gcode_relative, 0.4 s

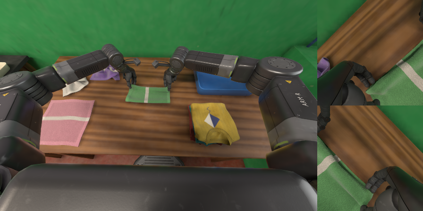R 516 -43 39, -36 0 -93, 92 19 -35, 34, tips 15 22 125, 24 71 125, 6 71 125, -10 40 66, -21 39 59. L 527 176 40, -36 0 -93, -92 17 35, 33, tips 15 -23 124, 23 -71 125, 6 -71 125, -10 -41 66, -21 -39 60. Base. Camera 83 2 564, 50 1 -87, 2 -100 0

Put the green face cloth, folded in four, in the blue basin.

T1 G91 G1 X4.2 Y-14.7 Z34.3 A1.4 B-4.7 C7.0 S33.7
T2 G91 G1 X3.8 Y18.6 Z35.8 A-0.2 B-4.2 C-2.0 S33.6
